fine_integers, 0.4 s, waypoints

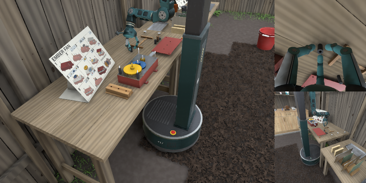R 344 29 857, 0 -1 -100, -1 -100 1, 33, tips 0 -25 153, 22 13 152, -22 12 152. Base. Camera -361 1184 1543, 39 -66 -64, -88 -46 -6
34445,2855,85703,31325,-181,-6,3343,0,-2486,15265,2194,1267,15218,-2153,1243,15225,0,0,0

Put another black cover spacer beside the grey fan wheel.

34451,2866,85704,31327,-177,-5,2257,0,-1779,15267,1794,1067,15218,-1753,1043,15225,-1,0,-2
